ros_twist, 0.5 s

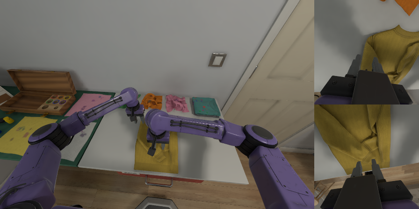R 387 25 898, 0 -4 -100, 1 -100 4, 31. L 549 159 865, 0 -14 -99, 1 -99 14, 37. Base. Head 6 46. Camera 131 8 1454, 69 7 -72, 10 -100 0

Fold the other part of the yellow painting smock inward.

right_twist: {linear: {x: -0.065, y: 0.133, z: -0.062}, angular: {x: -0.03, y: 0.00, z: 0.00}}
right_gripper: {position: 0.031}
left_twist: {linear: {x: 0.003, y: -0.009, z: -0.046}, angular: {x: 0.00, y: 0.00, z: 0.00}}
left_gripper: {position: 0.037}
cmd_vel: {linear: {x: 0.000, y: 0.000}, angular: {z: 0.000}}
head: {pan: 0.00, tilt: 0.00}
